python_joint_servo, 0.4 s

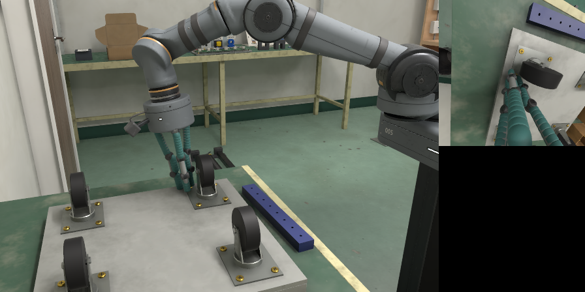R joints -23 48 61 54 -25 89 69, 611 -123 826, -14 9 -99, -85 50 16, 14. Torso joints 696. Base. Camera 754 651 1215, -26 -90 -36, -96 29 -2
arm.servo_j([-0.407, 0.845, 1.063, 0.936, -0.438, 1.556, 1.196])
arm.gripper.move(0.014)
torso.move(0.696)
base.move(0.000, 0.000, 0.000)

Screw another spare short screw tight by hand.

arm.servo_j([-0.416, 0.859, 1.061, 0.939, -0.431, 1.547, 1.282])
arm.gripper.move(0.029)
